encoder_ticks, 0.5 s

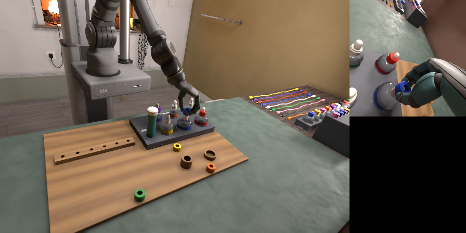R joints -6 22 6 117 63 18 -88, 484 150 846, 0 0 -100, 75 67 0, 19, tips 13 24 104, 17 55 105, 4 56 105. Torso joints 496. Base. Camera 919 -292 1177, -64 57 -51, 60 79 13
1980,2301,2112,3377,2767,2253,1042,19,13,24,104,17,55,105,4,56,105,496,0,0,2048

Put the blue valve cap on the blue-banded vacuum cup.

2013,2332,2149,3377,2825,2228,969,4,14,42,98,17,42,100,4,51,104,496,0,0,2048
